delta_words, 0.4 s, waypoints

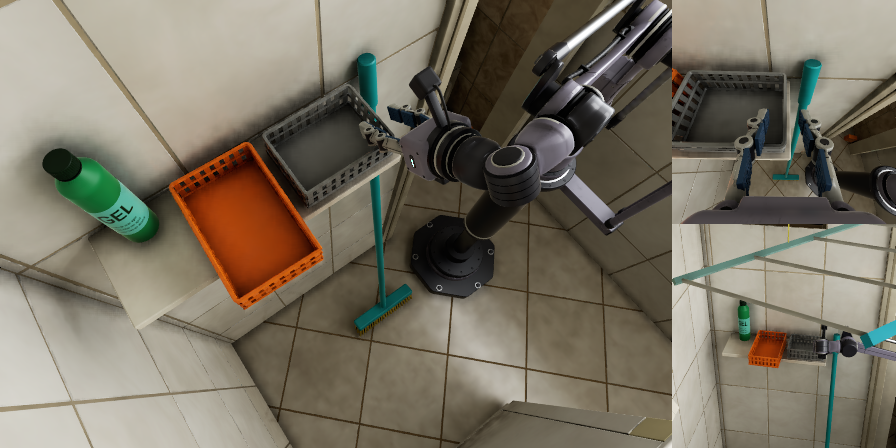R 66 524 350, -46 59 66, 82 -1 57, 40. Camera 579, -1 94 35, 100 1 0

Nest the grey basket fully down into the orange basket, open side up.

R right 0 close 40
